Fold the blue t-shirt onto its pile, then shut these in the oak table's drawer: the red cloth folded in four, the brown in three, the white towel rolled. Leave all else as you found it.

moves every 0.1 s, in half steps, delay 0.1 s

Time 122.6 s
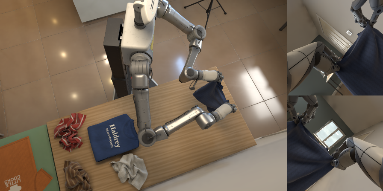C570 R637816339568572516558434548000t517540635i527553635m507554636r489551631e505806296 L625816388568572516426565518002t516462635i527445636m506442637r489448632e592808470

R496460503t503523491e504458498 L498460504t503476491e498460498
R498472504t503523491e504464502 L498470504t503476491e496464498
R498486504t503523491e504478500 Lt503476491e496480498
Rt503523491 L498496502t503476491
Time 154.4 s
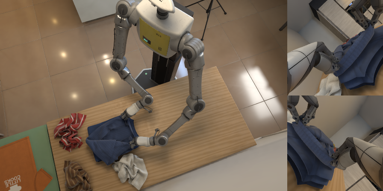C570 R466890342442579481440443444000t517540635i527552635m506553636r489551631e458837431 L482890294442579481581558492000t517460634i527446636m506444636r489449631e589835355

R503516504503500490500t503523491e497494494 L503516504501500490500t502477492
R502512504t503523491e499496494 L502512502503500492500t502477491
R500504502500500496500t503523491 L502506500t502477491m500510496
Rt503523491 Lt502477491
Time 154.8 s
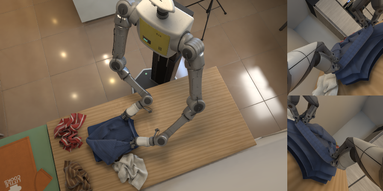C570 R467893343447583482437447443000t517540635i527552635m506553636r489551631e457836430 L483893294447583483585553492000t517460635i527445636m506444636r489449631e588834353

Rt503523491 Lt502477491
Rt503523491 Lt503477491
Rt503523491 L500502502t503477491
Rt503523492i495488495 Lt502477491
R500498502500500496500t501515494i497496498m500500498r500506501 L500500502500500496500t501485494i496507497m499504497r500494501
R500496502503500494500t499500498i499509500m500512500r500511500 L500498502501500492500t499501498i499493500m499491499r500489500
